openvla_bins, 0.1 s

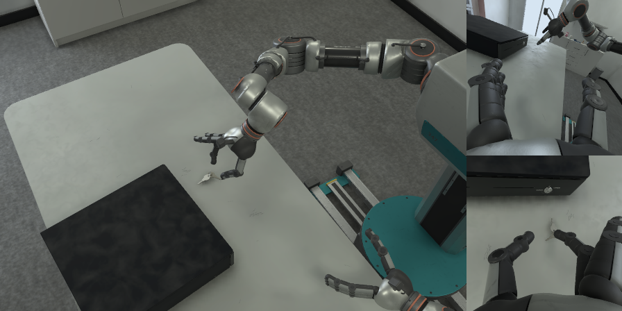R -37 32 1259, -54 61 58, -55 -78 31, 33, tips 0 -26 145, 23 100 132, 0 24 147, -23 102 130. L 278 242 1066, -70 -52 49, 68 -70 23, 126, tips 0 76 145, 23 -74 147, 0 -74 147, -23 -74 147. Camera 1123, -1 -61 -80

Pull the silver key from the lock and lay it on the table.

132 120 123 128 128 128 67 128 128 128 128 128 128 128 128 128 128 128 128 128 128 128 128 128 128 255 128 128 128 128 128 128 128 128 128 128 128 128
